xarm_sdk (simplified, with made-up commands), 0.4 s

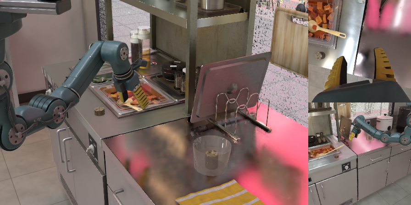R 207 513 131, 14 36 -92, 92 -39 -1, 74. Base. Camera 621 -762 753, -24 88 -42, 97 25 -1
arm.set_servo_cartesian([206.8, 513.5, 130.5, -179.1, -22.5, 66.5])
arm.set_gripper_position(684)
base.move(0.0, 0.0, 0.0)

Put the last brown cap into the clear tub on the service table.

arm.set_servo_cartesian([119.0, 563.0, 126.5, -179.4, -24.0, 76.4])
arm.set_gripper_position(680)
